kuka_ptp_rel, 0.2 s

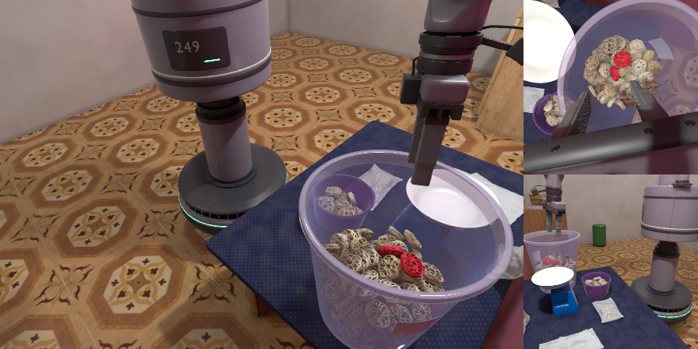R joints -42 73 59 -24 49 -36, 521 393 335, 17 -2 -99, 94 -30 17, 58. Torso joints 60. Camera 899 174 654, -76 -5 -65, -1 100 -7

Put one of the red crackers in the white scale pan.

PTP_REL {A1 0.87, A2 0.85, A3 -1.67, A4 0.44, A5 1.02, A6 -1.08}
